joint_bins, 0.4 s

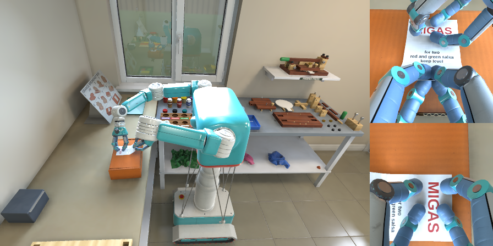R joints 88 22 -75 58 -66 60 -95, 552 59 94, -5 57 -82, 75 -52 -41, 26, tips 0 -22 123, 22 0 123, 0 18 121, -19 0 122. L joints 108 24 -107 118 43 -89 -90, 471 47 102, 82 8 -57, 47 -66 58, 1, tips 0 6 122, 7 0 123, 0 -8 121, -8 0 122. Torso joints 364. Base. Camera 268 895 877, -7 -81 -58, -100 5 5

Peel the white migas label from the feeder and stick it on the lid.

128 128 128 129 128 128 128 74 128 128 128 128 128 128 128 132 130 126 128 129 128 128 128 128 128 128 128 0 128 128 128 129 128 129 128 127 129 127 129 128 128 128 128 128
